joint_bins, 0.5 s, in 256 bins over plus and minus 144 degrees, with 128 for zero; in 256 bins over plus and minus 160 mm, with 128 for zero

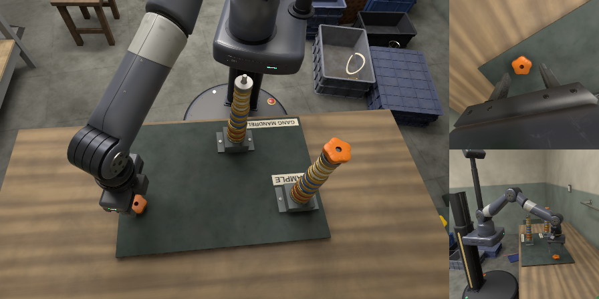R joints 17 66 45 -1 69 -110, 659 -179 69, 0 -1 -100, -100 -7 0, 63. Torso joints 510. Base. Camera 820 31 674, -47 -5 -88, -18 98 4

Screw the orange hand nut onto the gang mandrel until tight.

128 130 127 128 127 127 146 128 128 128 128
